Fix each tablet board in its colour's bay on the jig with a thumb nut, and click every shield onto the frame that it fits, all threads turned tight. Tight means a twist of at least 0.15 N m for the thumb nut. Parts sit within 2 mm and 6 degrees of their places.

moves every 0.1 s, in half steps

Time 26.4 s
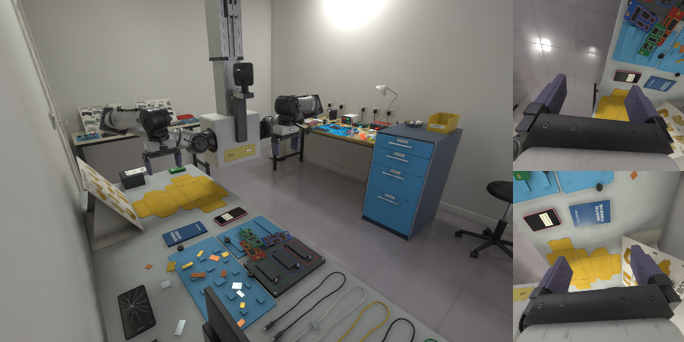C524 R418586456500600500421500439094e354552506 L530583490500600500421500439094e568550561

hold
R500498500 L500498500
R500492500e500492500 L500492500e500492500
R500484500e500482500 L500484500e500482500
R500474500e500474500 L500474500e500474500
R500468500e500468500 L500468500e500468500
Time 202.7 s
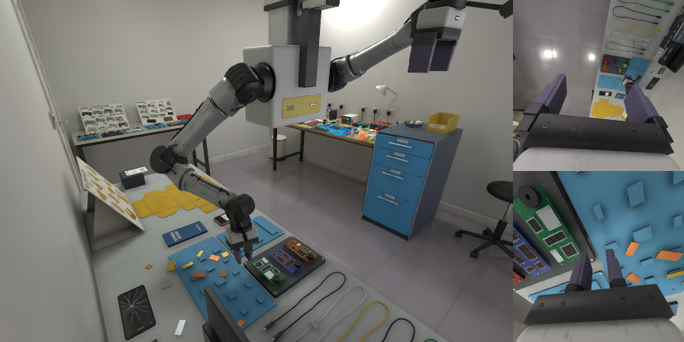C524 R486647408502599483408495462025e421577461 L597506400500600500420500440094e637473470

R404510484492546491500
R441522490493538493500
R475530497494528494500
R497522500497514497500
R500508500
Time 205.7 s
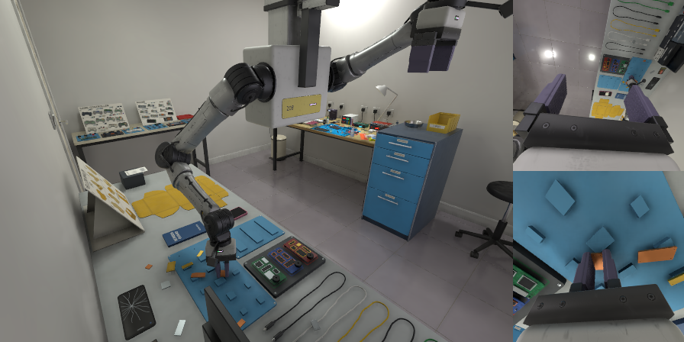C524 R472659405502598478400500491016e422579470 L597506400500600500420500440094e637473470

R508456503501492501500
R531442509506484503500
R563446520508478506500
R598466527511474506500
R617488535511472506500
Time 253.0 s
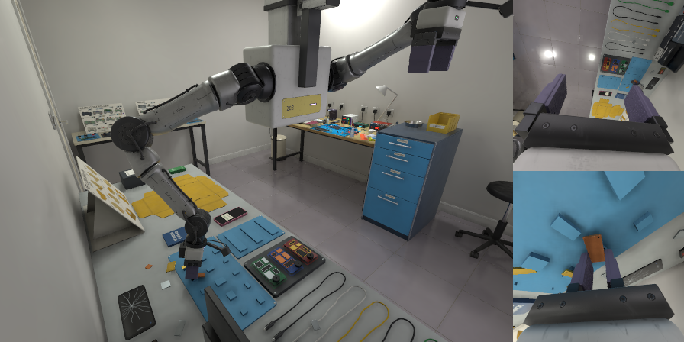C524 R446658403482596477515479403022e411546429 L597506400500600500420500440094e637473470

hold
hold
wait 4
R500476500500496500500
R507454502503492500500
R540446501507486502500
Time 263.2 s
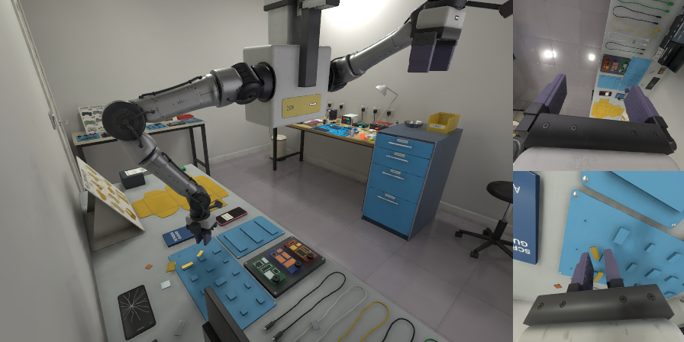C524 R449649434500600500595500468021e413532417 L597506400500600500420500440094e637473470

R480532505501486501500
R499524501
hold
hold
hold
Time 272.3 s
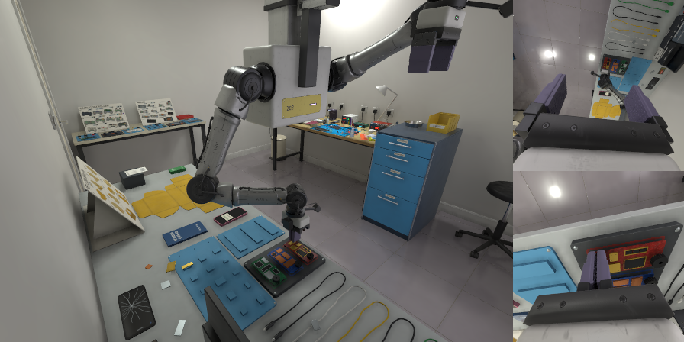C524 R536654441502600496562495422002e454599446 L597506400500600500420500440094e637473470

R486500488504500501500
R483500486506500503500
R485500487506500503500
R492504494504500501500
R497508497
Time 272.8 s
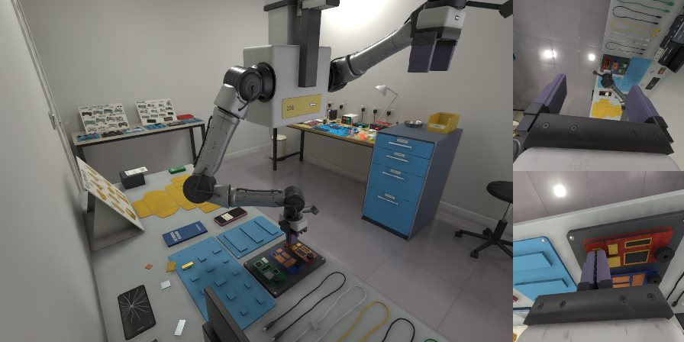C524 R533654438501600500562500421002e451597444 L597506400500600500420500440094e637473470

R500510500
R501510501
R500510500
R500512500
hold
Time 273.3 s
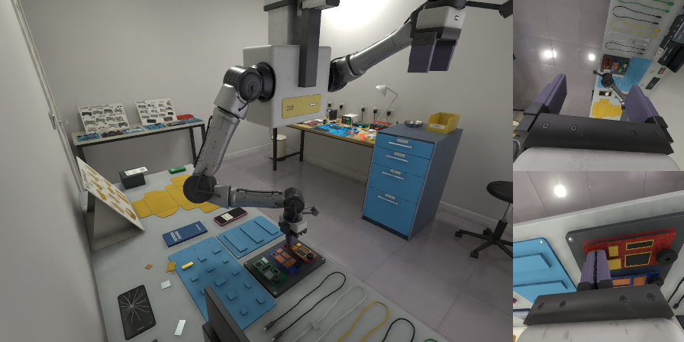C524 R533655438501600500562500421002e452597444 L597506400500600500420500440094e637473470

hold
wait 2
R500486500500508500500
R494464500500520500519
R475456494500538500500
R451466486500554500500
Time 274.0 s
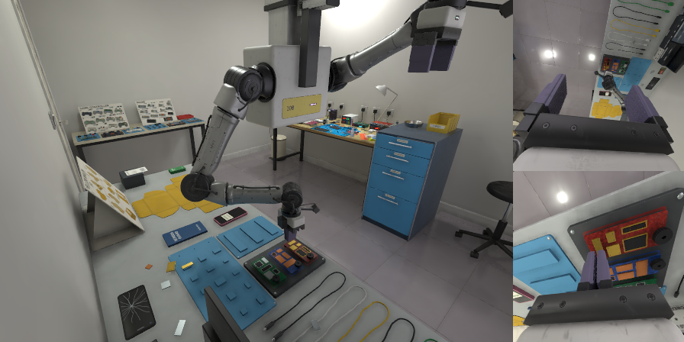C524 R529649437501600500546500411005e449596445 L598506400500600500420500440094e637473470

R432484485501566501500
R425496483500570500500e442474553
R423500480499570501500e444474557
R423500480499570501500e449472554
R424500479500570500500e455470554
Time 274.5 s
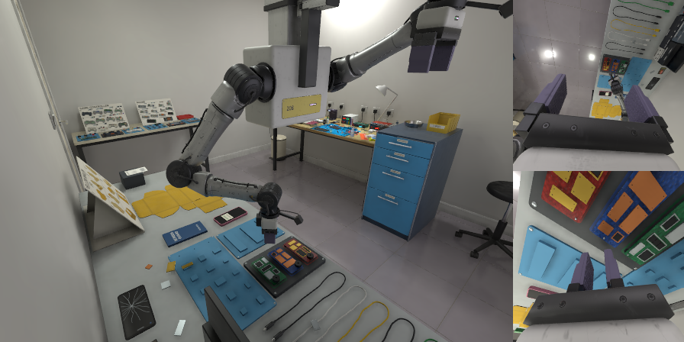C524 R510647432501600500484500401021e435590458 L597506400500600500420500440094e637473470

R425500480500570500500
R424500482500570500500
R424500482499572501500
R423500480500572503500
R424502482501570501500
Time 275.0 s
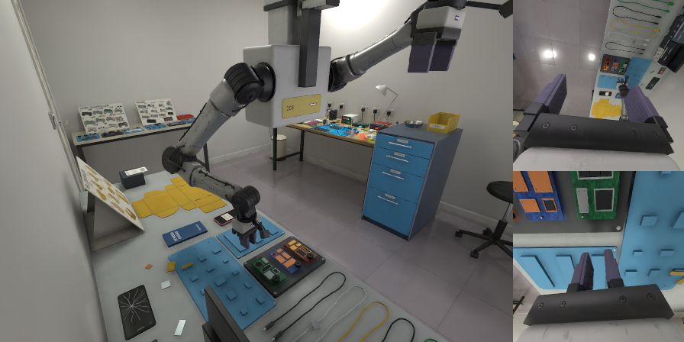C524 R490647427500600500427501431021e426583473 L597506400500600500420500440094e637473470

R423502480500570500500
R423500480499570501500
R425500480499570501500
R425500480499570501500
R424500482499570501500
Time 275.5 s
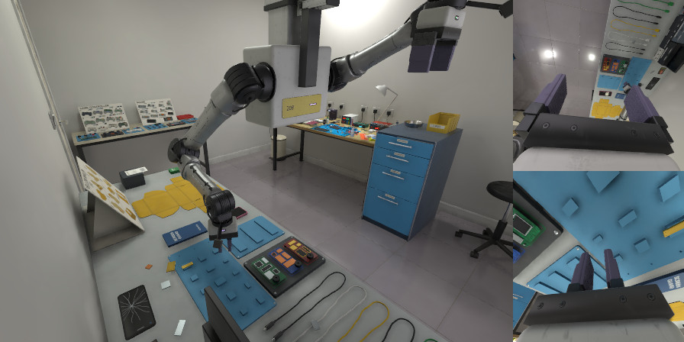C524 R470647422500600500401500489021e427580488 L597506400500600500420500440094e637473470

R424500482500568500500
R424500482500568500500
R424500479499570501500
R425500480499570501500
R427502482500570500500
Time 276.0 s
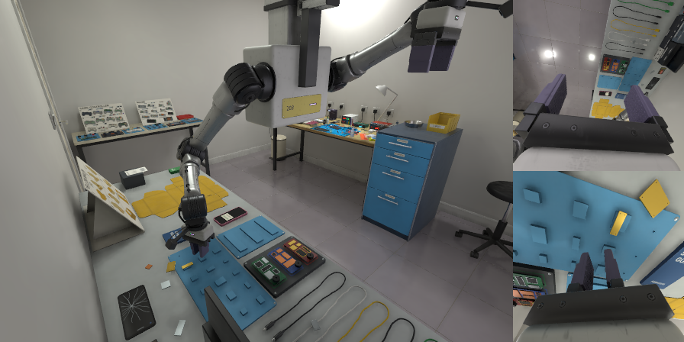C524 R450647417501600500413501550021e433583495 L597506400500600500420500440094e637473470

R432504482501566501500
R442510483501560501500
R465518489499546501500
R486524497499530501500
R497518500500514500500
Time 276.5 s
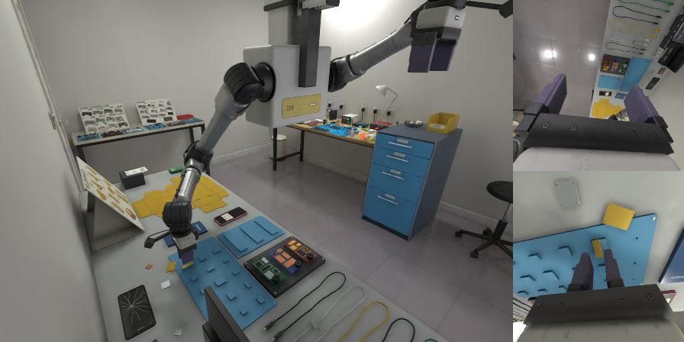C524 R440651414500600500442500581021e439588495 L597506400500600500420500440094e637473470

hold
hold
hold
hold
hold
hold
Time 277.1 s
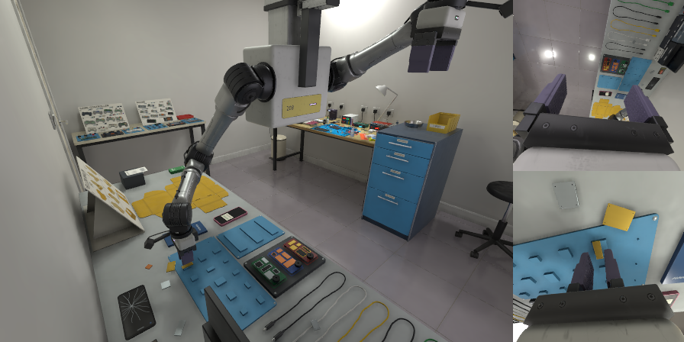C524 R440652414500600500442500581021e440589494 L597506400500600500420500440094e637473470

hold
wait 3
R500518500501500501500
R500534500
R501536499
R501526499
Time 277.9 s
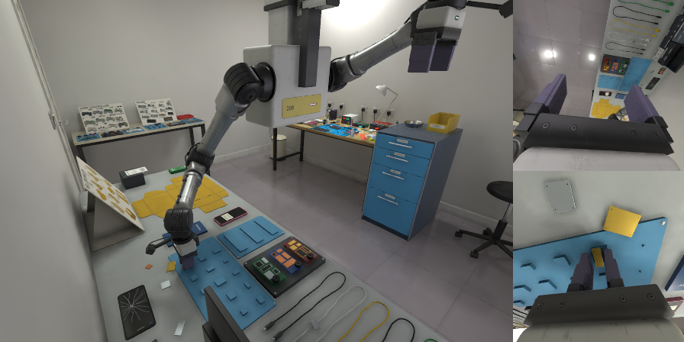C524 R440657414500600500442500581021e441590493 L598506400500600500420500440094e637473470

R499514499
hold
R500502500499500501485
hold
hold
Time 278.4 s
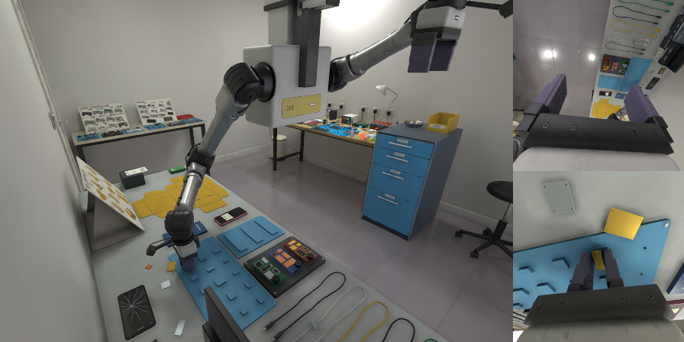C524 R440658414499600500442500581016e442590493 L597506400500600500420500440094e637473470

hold
hold
hold
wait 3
R499480501500494500500
R503458503500486500500
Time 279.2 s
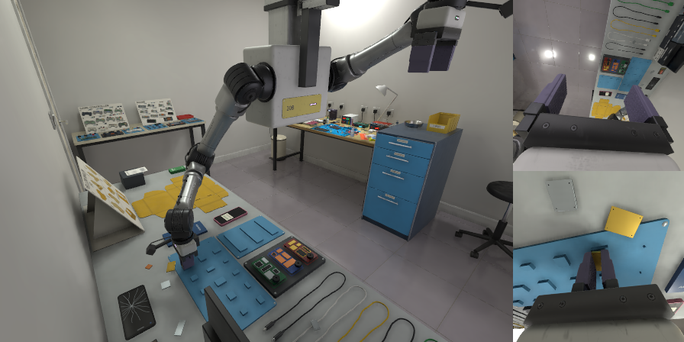C524 R440656414499600500440500580012e441590493 L598506400500600500420500440094e637473470

R530444505500474500500
R563450508501462499500
R599470513501456499500
R616490516500454500500
R624500519500452500500
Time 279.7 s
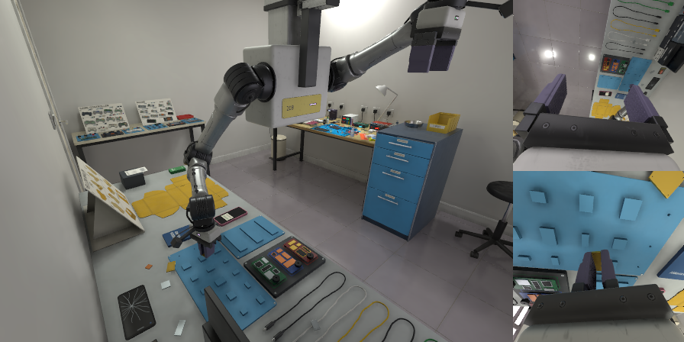C524 R461647417499600499415499553012e439588495 L597506400500600500420500440094e637473470

R624500519501452499500
R624500517501452499500
R623500515501454499500
R623500518501454499500
R623500518499452499500
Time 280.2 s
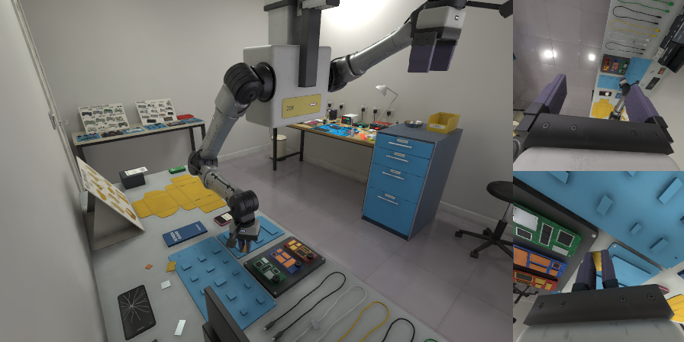C524 R493647422499600500401499513012e445593489 L597506400500600500420500440094e637473470

R621500517499452499500
R621500517501454499500
R624500517501454499500
R624500517500452500500
R620500518500454500500
